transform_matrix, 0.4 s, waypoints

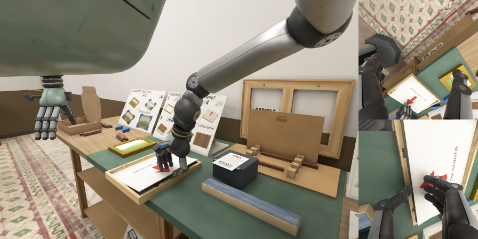R 502 -8 49, 18 30 -94, 47 81 35, 23, tips 0 -21 144, 23 20 146, 0 20 146, -23 20 146. L 459 384 190, 1 2 -100, 97 26 1, 126, tips 0 84 140, 23 -82 142, 0 -83 142, -23 -82 142. Base. Camera -51 -180 368, 94 23 -24, 24 -97 -2
right matrix: -0.863 0.473 0.181 0.502 0.506 0.810 0.297 -0.008 -0.006 0.348 -0.937 0.049; gripper: 0.023; thumb: 0.000 -0.021 0.144; index: 0.023 0.020 0.146; middle: 0.000 0.020 0.146; ring: -0.023 0.020 0.146
left matrix: -0.255 0.967 0.009 0.459 0.967 0.255 0.016 0.384 0.013 0.013 -1.000 0.190; gripper: 0.126; thumb: 0.000 0.084 0.140; index: 0.023 -0.082 0.142; middle: 0.000 -0.083 0.142; ring: -0.023 -0.082 0.142
base: 0.000 0.000 0.000

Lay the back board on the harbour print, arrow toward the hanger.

right matrix: -0.863 0.487 0.136 0.500 0.506 0.834 0.221 -0.012 -0.006 0.259 -0.966 0.049; thumb: 0.000 -0.021 0.145; index: 0.023 0.020 0.147; middle: 0.000 0.020 0.147; ring: -0.023 0.019 0.147
left matrix: -0.255 0.967 0.010 0.459 0.967 0.255 0.016 0.384 0.013 0.013 -1.000 0.191; thumb: 0.000 0.083 0.140; middle: 0.000 -0.082 0.142; ring: -0.023 -0.083 0.142
